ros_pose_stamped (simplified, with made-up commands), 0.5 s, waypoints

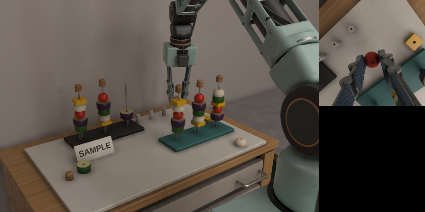R 654 -167 104, 11 -4 -99, -38 -93 0, 29. Base. Camera -242 476 517, 78 -50 -37, -54 -84 0
pose: {position: {x: 0.6540, y: -0.1667, z: 0.1043}, orientation: {x: 0.980, y: -0.191, z: 0.057, w: 0.011}}
gripper: {position: 0.0286}
base: {forward: 0.0000, left: 0.0000, turn_left: 0.000}

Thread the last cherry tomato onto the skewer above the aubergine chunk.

pose: {position: {x: 0.6803, y: -0.0773, z: 0.1905}, orientation: {x: 0.996, y: -0.073, z: 0.057, w: 0.005}}
gripper: {position: 0.0283}
base: {forward: 0.0001, left: 0.0000, turn_left: 0.000}
